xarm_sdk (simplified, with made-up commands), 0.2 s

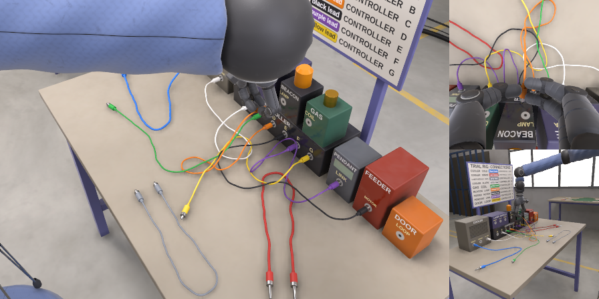R 799 -416 159, 8 -2 -100, 29 96 0, 4, tips 0 -16 159, 15 9 160, -15 12 161. Base. Camera 94 -925 874, 53 47 -70, 66 -75 0
arm.set_servo_cartesian([798.9, -416.0, 159.0, -180.0, 4.7, 163.0])
arm.set_gripper_position(22)
arm.move_thumb(0.0, -15.5, 159.4)
arm.move_index(15.2, 9.3, 160.4)
arm.move_middle(-15.2, 12.5, 161.3)
base.move(0.0, 0.0, 0.0)

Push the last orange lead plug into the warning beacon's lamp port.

arm.set_servo_cartesian([820.9, -416.2, 150.0, -180.2, 5.3, 167.0])
arm.set_gripper_position(2)
arm.move_thumb(0.0, -2.2, 151.1)
arm.move_index(15.2, -0.7, 154.3)
arm.move_middle(-15.2, -0.6, 154.5)
base.move(0.1, 0.0, 0.0)
